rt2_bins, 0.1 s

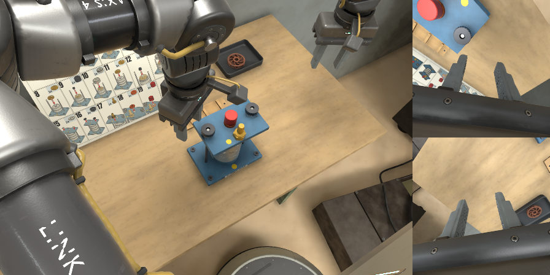R 481 -259 226, 0 0 -100, 50 87 0, 44. L 480 103 234, 0 0 -100, -50 87 -1, 44. Camera 200 243 739, 41 -27 -87, -50 -87 3

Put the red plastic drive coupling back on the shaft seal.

0 128 128 128 128 128 128 154 128 146 127 128 128 128 153
